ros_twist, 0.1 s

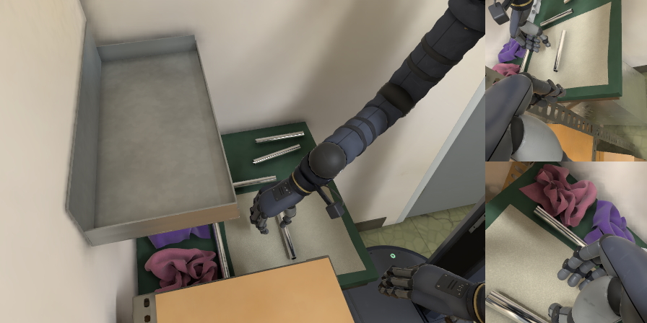R 520 -115 59, -1 -1 -100, 100 -6 -1, 29, tips 15 25 125, 21 69 125, 4 69 126, -13 69 122, -28 71 109. L 339 152 143, 1 0 -100, -45 89 0, 96, tips 15 12 123, 21 -106 124, 4 -106 125, -13 -107 122, -28 -104 102. Camera 713 286 818, -18 -62 -76, -96 28 -1

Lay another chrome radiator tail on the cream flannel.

right_twist: {linear: {x: 0.122, y: -0.004, z: 0.006}, angular: {x: 0.00, y: 0.00, z: 0.00}}
right_gripper: {position: 0.029}
right_thumb: {thumb_x: 0.000, thumb_y: 0.000, thumb_z: 0.000}
right_index: {index_x: 0.000, index_y: 0.000, index_z: 0.000}
right_middle: {middle_x: 0.000, middle_y: 0.000, middle_z: 0.000}
right_ring: {ring_x: 0.000, ring_y: 0.000, ring_z: 0.000}
right_little: {little_x: 0.000, little_y: 0.000, little_z: 0.000}
left_twist: {linear: {x: 0.000, y: 0.000, z: 0.000}, angular: {x: 0.00, y: 0.00, z: 0.00}}
left_gripper: {position: 0.096}
left_thumb: {thumb_x: 0.000, thumb_y: 0.000, thumb_z: 0.000}
left_index: {index_x: 0.000, index_y: 0.000, index_z: 0.000}
left_middle: {middle_x: 0.000, middle_y: 0.000, middle_z: 0.000}
left_ring: {ring_x: 0.000, ring_y: 0.000, ring_z: 0.000}
left_little: {little_x: 0.000, little_y: 0.000, little_z: 0.000}
